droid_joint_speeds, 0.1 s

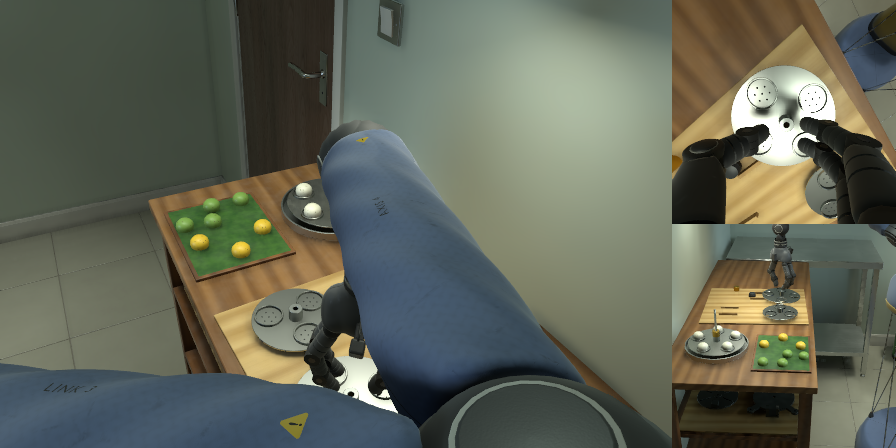R joints 133 64 -130 126 -78 15 27, 582 -414 75, -1 3 -100, -50 87 3, 38, tips 0 -31 176, 15 30 178, -15 30 178. Torso joints 578. Base. Camera 160 -738 710, 62 54 -57, 68 -74 3

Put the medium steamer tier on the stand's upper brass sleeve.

[-0.02, 0.02, 0.00, 0.07, 0.02, -0.13, 0.05, 0.76, 0.000, 0.018, 0.000, 0.000, -0.024, 0.000, 0.000, -0.022, 0.000, -0.001, 0.000, 0.000, 0.00]
